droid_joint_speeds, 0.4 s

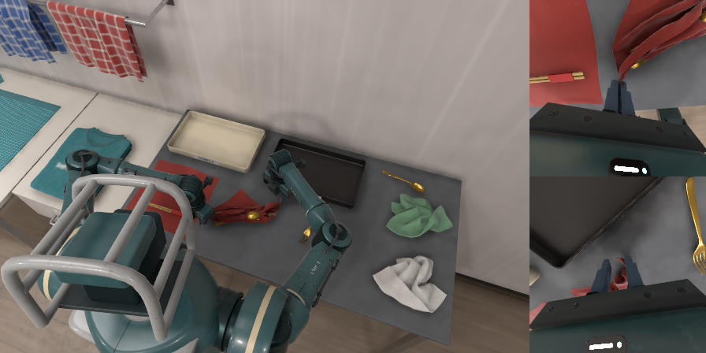R joints 69 18 -77 68 -111 88 74, 548 -98 41, 0 -1 -100, -44 -90 1, 25. L joints 80 39 -101 118 75 -78 61, 366 122 51, 1 -1 -100, -33 -94 0, 2. Torso joints 446. Base. Camera -62 -287 1122, 52 21 -83, 34 -94 -3

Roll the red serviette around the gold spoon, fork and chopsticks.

[0.04, 0.04, 0.08, 0.21, 0.01, 0.16, 0.63, 0.69, 0.00, 0.00, 0.00, 0.00, 0.00, 0.00, 0.00, 1.00, 0.000, 0.000, 0.000, 0.000]
